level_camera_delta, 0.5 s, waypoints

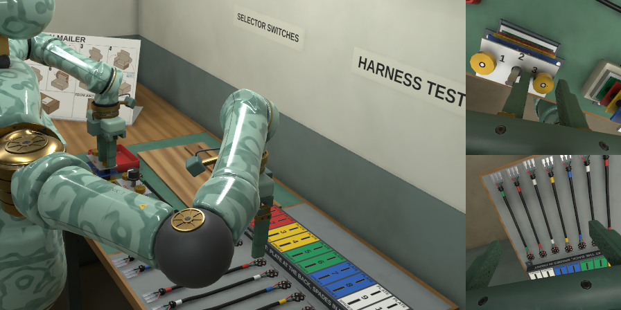R 46 530 853, 0 100 0, -48 0 87, 110. L -279 644 1350, 0 100 0, 66 0 -75, 33. Base. Camera 764, 3 41 91, 100 -6 0

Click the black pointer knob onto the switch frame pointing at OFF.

R500500500 L503476503500500499499 B500500500
